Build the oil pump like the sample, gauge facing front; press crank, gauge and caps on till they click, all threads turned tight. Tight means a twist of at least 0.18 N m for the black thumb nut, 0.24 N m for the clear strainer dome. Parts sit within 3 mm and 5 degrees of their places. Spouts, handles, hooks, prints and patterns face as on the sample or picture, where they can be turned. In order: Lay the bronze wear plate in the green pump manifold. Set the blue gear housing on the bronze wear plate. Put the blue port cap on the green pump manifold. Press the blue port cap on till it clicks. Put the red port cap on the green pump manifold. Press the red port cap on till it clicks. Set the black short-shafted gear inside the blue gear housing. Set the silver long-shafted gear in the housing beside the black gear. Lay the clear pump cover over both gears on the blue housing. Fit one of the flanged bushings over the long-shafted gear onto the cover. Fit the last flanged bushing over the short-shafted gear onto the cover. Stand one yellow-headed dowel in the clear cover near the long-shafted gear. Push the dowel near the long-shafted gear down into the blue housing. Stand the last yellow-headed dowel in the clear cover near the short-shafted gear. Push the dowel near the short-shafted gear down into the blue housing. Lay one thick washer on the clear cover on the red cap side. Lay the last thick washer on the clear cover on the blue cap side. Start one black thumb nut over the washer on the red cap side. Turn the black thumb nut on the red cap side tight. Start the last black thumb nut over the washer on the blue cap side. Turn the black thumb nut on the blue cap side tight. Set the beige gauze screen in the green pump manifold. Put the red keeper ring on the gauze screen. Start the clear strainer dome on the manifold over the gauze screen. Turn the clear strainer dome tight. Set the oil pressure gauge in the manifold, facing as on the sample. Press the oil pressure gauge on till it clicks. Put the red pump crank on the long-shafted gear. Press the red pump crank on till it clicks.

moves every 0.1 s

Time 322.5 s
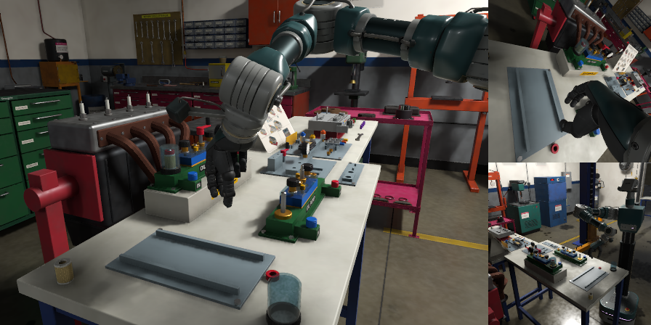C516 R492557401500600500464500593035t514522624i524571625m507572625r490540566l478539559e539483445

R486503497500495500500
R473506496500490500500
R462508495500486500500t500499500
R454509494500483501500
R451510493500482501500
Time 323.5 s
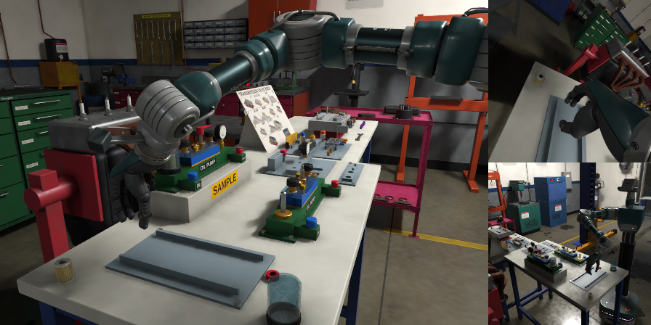C516 R449567396501600500422501562037t515521624i524572625m507573625r490540566l478539559e529491432

R450511494499482501500
R450510493500482502500
R452510493500482502500
R460510494500484502500
R470510496500487501500
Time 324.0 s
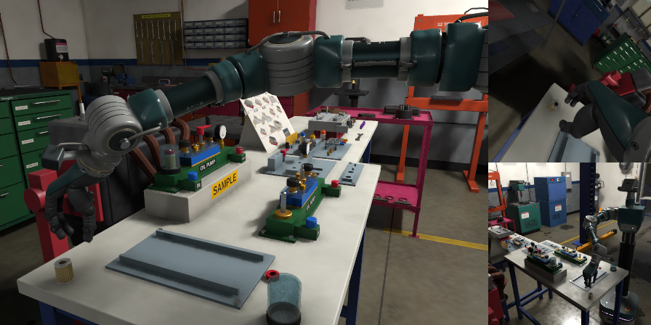C516 R426572393501600500407501538037t515521624i524572625m507573625r490540566l478539559e522502417

R482510497500491501500
R492510498500494501500
R498507499500496501500
R500504499
hold
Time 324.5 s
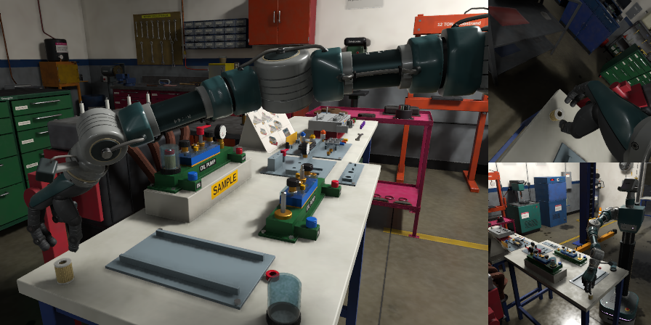C516 R419577393500600500403500525037t515521624i524572625m507573625r490540566l478539559e520508411

hold
hold
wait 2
R503499499
hold
hold
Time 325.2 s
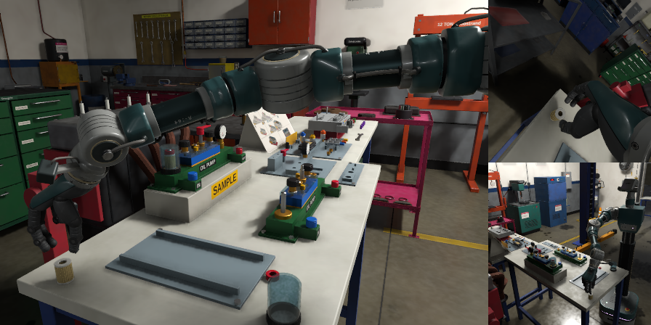C516 R419577393500600500403500525037t515521624i524572625m507573625r490540566l478539559e520508411

R502499499
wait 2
R501505499
R501512499
R501518498500499500500
R500518498
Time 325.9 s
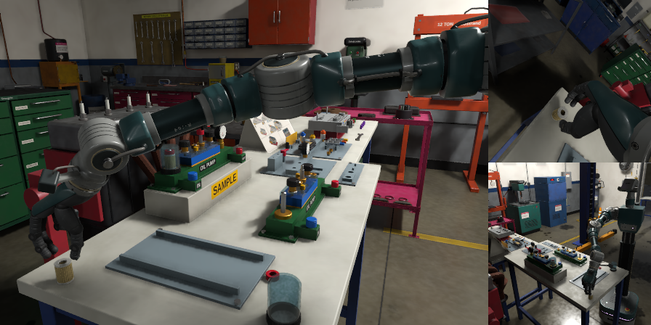C516 R419581393500600500403500525037t515521624i524572625m507573625r490540566l478539559e520511409

R501516498
R502512498500500501500
R502507499
R502503499
R502500499
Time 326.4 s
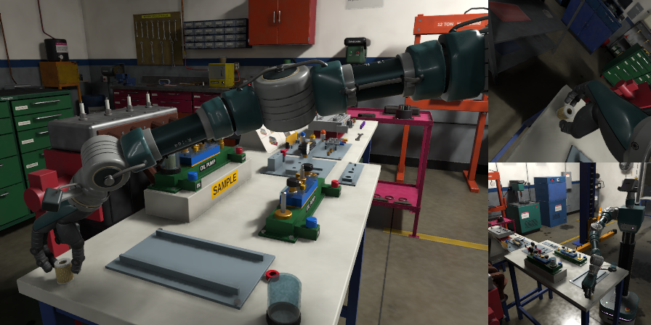C516 R419587393500600500403500524037t515521624i524572625m507573625r490540566l478539559e520515407

hold
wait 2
Rt500505500i500496500m500495500
hold
Ri500496500m500495500
Rt500504500i500496500m500495500
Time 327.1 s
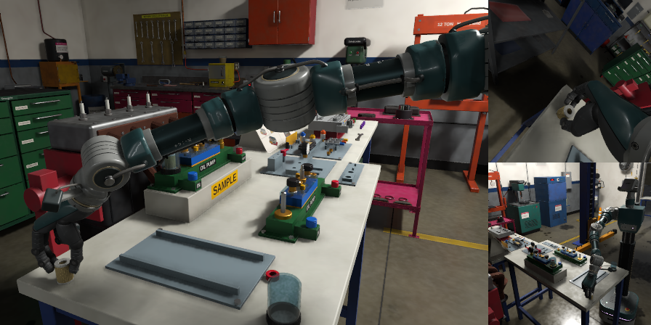C516 R419587393500600500403500524028t515526624i524568625m507568625r490540566l478539559e520515407

Ri500496500m500495500
Rt500503500i500496500m500495500
Rt500499500i500496500m500499500
Ri500496500
Ri500496500
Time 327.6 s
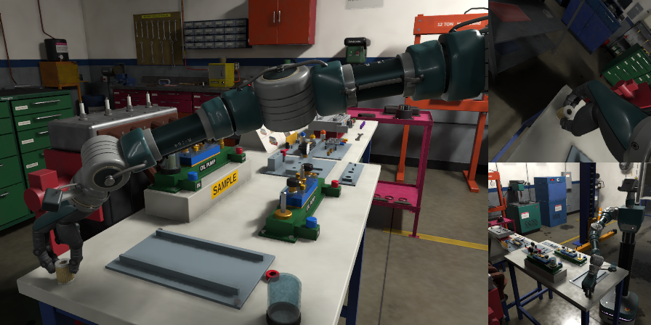C516 R419587393500600500403500524024t515525624i524563625m507564626r490540566l478539559e520515407

Rt500505499i499500500m500497499
Rt500507499r500500497l501500498
Rm500497499
R503495499i500498499r500500497l501500497
R503487499t500504499r500500497l500501498
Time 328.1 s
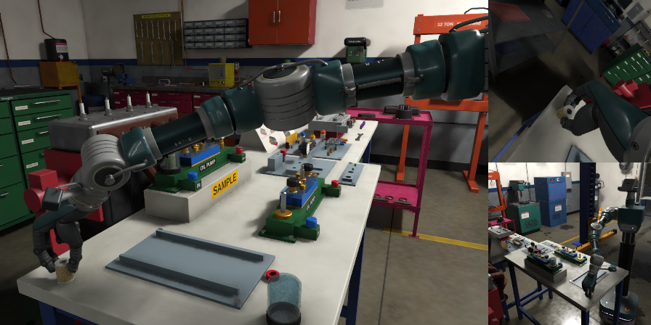C516 R419586393500600500403500524022t515527624i524564625m507564625r490540563l479539557e520515407

R510481503500498500500r500501498
R524483510500497500500l500501499
R535486516500497500500
R543487519500496500500t501505499r499501499l500500499
R549487520500495499500t501506499m499496499r499501498
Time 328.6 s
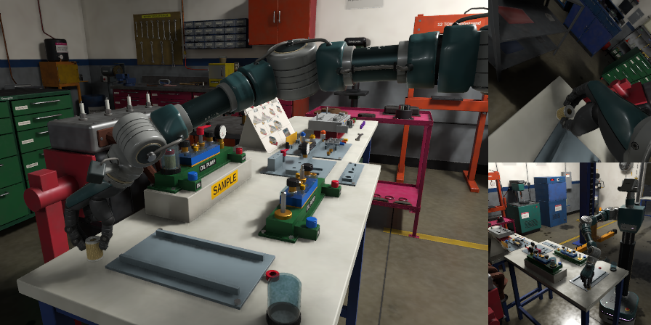C516 R433579400499600500402499519022t515527624i524563625m507564625r490541561l479540555e527504429

R552487522500495499500l500500499
R552487522500496499500
R552488522500496500500m500497499r500500499e537483542
R552488522500495499500e540485539
R551488522500495499500
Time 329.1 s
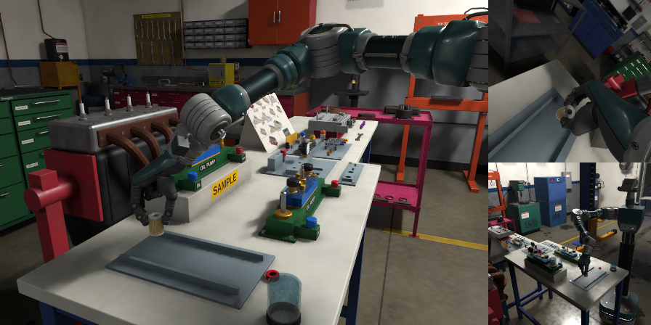C516 R457573411499600500401499512021t515527624i524563625m506563625r490542559l478540554e546495453

R551488523500495499500
R551488523500495499500
R551488522500495499500
R551488522500495500500
R551488523500495500500
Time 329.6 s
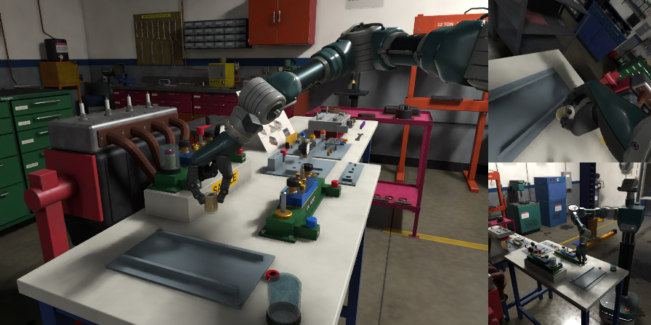C516 R486566424499600500400499502021t515527624i524563625m506563625r490541559l478540554e572493469

R551487523500495499500
R551487522500496499500
R551488522500496499500
R550488521500495499500
R546489520500495500500
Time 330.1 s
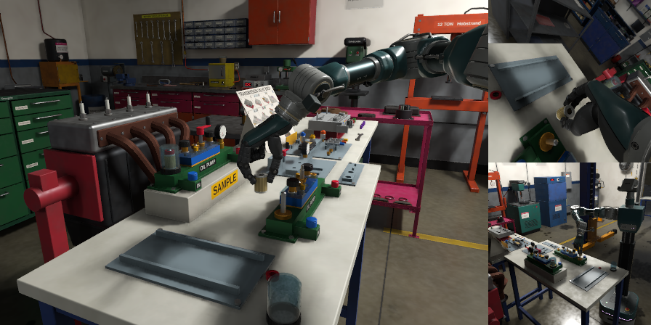C516 R512560436500600500400499494021t515527624i524563625m506563625r490541559l478540554e607499475

R540492517500496500500
R529499512500497499500e540514492
R517505507500498499500e522510494
R507507502t499504499l501500499e510505497
R502505500l501500500e504502499
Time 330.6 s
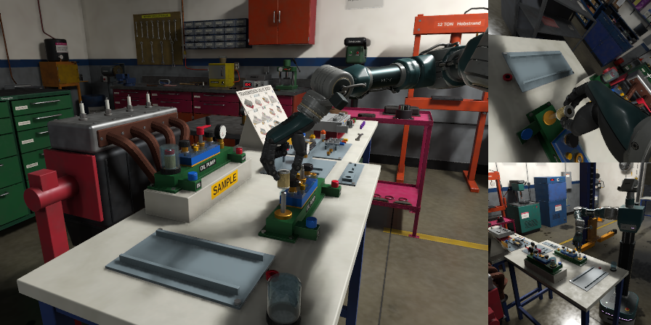C516 R523561441500600499400500490021t515527624i524563625m506563625r490541559l479540554e624505472

Rr500500501
R501501499
Ri500499500l500500501
hold
hold
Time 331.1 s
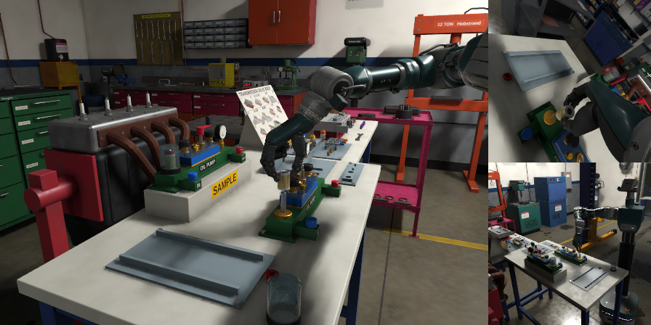C516 R523561441500600499400500490022t514527624i524563625m506563625r490541560l478540555e624505472

hold
hold
R499500498
hold
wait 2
R501500496
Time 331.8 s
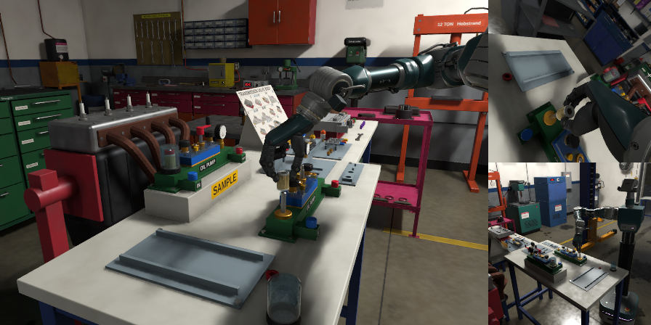C516 R523562441500600499400500490022t514527624i524563625m506563625r490541560l478540555e624505472

R501502494
R501504495
R501505497
R501506498
R501508499
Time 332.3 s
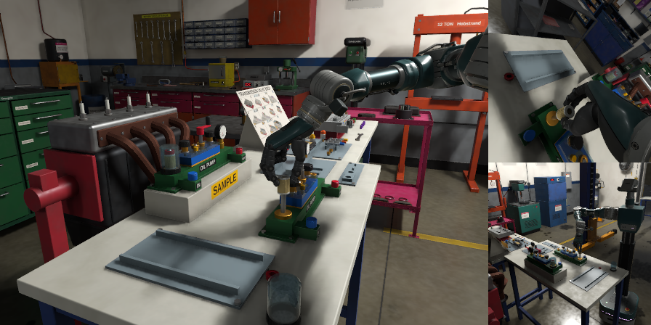C516 R523564440500600499400500490022t514527624i524563625m506563625r490541560l478540555e623504472

R501512499
R500514499t501504500
R500515499
R501515499
R501515498
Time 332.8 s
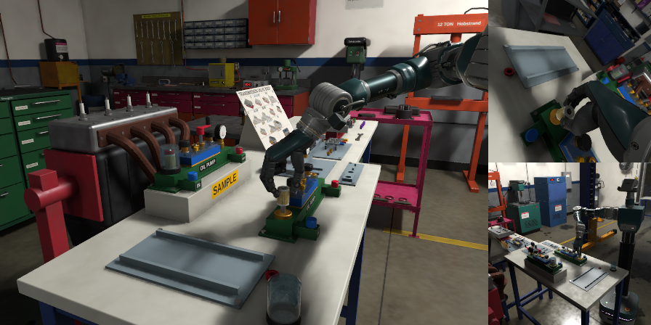C516 R523571440500600499400500490022t515527625i524563625m506563625r490541560l478540555e621504473

R501513498500499501500
R500509499e497497501
R500505499e498496501
hold
hold
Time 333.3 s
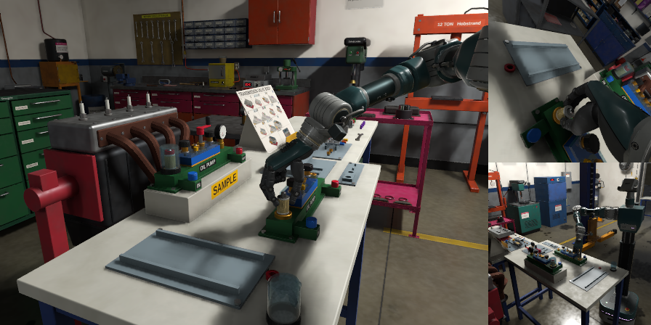C516 R523576440499600499401499489022t515526625i524563625m506563625r490541560l478540555e620502473

hold
R501499498t500503500m500499500
Rt499500500i500499500m500499500
Rt500499500i500501500m500501500
R500499499t500498500i500502500m500502500
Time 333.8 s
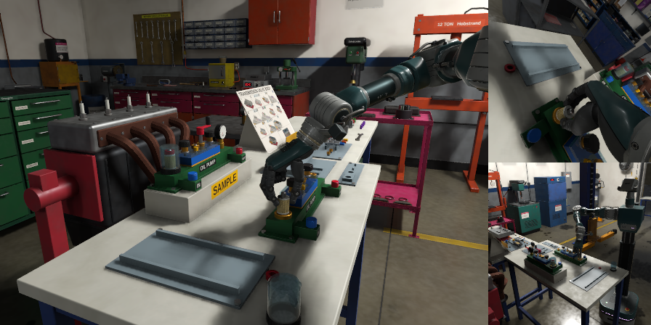C516 R523575440499600499401499489024t514525625i524564625m506564626r490541560l478540555e620502473

R500498499t501498500i500503500m500503500
R501496499t501497500i500504500m500503500
R501491498t500495499i500506500m500507499r500500502l500500502
R501484498501501500500t500498499
R501479499501505500500i500504500m500504500
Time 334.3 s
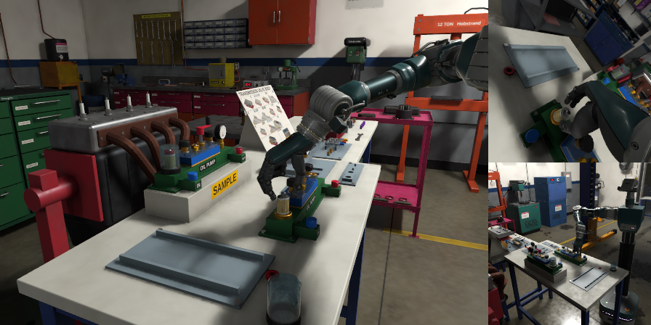C516 R523572440499600500401499490035t515521625i524570625m506571625r490541562l478540556e621502473

R501479498500509500500r500500502l500500502
R500484496500513500500r500500502
R499490493500517500500r500500502
R498497489500519499500
R498502486500520499500r500499501l501499501
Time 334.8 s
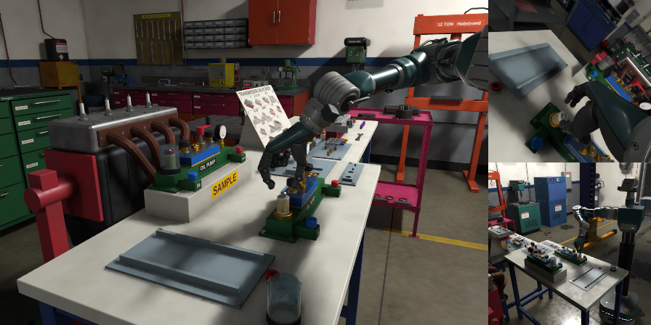C516 R522565438499600499401499515036t515521624i524572625m506572625r490541564l478540558e619502473

R498505484500519500500r500499501
R498505484500519500500
R498505484500520500500r500499501l500500501
R498506484501520500500r500500501
R498506484501519500500
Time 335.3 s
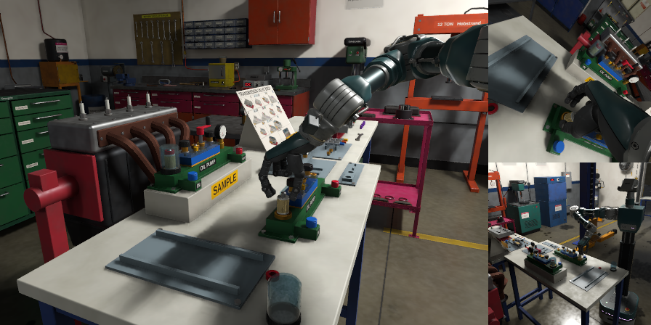C516 R521568429499600500414499551036t515521624i524572625m506572625r490540566l478539560e601499475

R498505484500519500500
R498505484500520500500
R498505483500520499500
R498505484500519499500
R498505484500519500500e457498487
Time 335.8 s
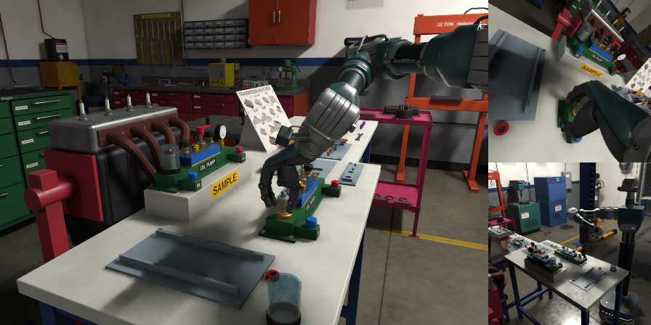C516 R520571422500600500437500577036t515521624i524572625m506572625r490540566l478539560e578500471

R498505484500519500500e459498485
R498505484500519500500
R499506484500520500500
R499505484501520500500
R498505484501519499500e470506482
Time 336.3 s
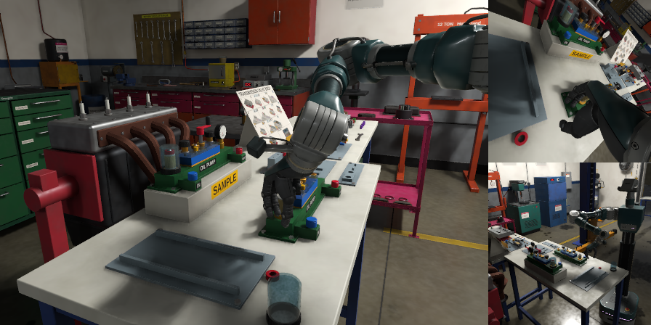C516 R518574414500600500467500595036t515521624i524572625m506572625r490540566l478539560e558502462

R498505484500519499500e471496481
R498505484500519500500e471490479
R498504484500519500500e472487478
R498505484500519500500
R498505484500519500500
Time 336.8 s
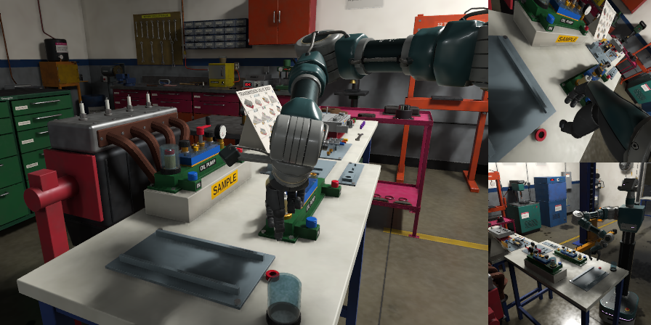C516 R517576407500600500498500600036t515521624i524572625m506572625r490540566l478539560e543499451

R499507485500519500500
R498505485500520500500
R498505484500520500500
R498505484500519500500
R498505484500519500500
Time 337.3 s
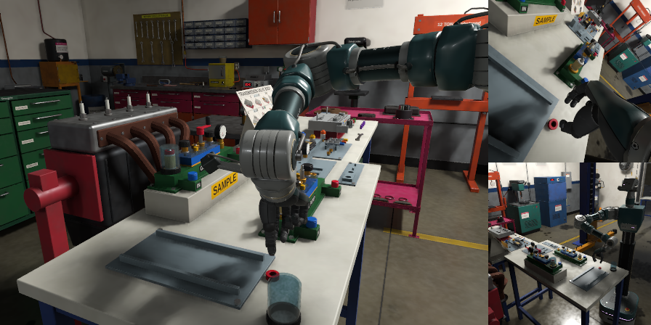C516 R515580398500600500536500593036t515521624i524572625m506572625r490540566l478539560e537505444

R498505485500518500500
R499504487500515500500e482471480
R500503491500511500500
R498499494501507501500
R501501496500504500500
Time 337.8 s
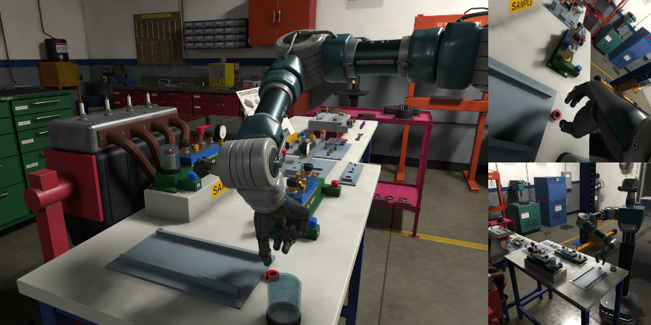C516 R515582393500600501555499583036t515521624i524572625m506572625r490540566l478539560e531499436

hold
hold
hold
R499506500t500501500m500499500
R498513501499500500500i500499500
R499518501
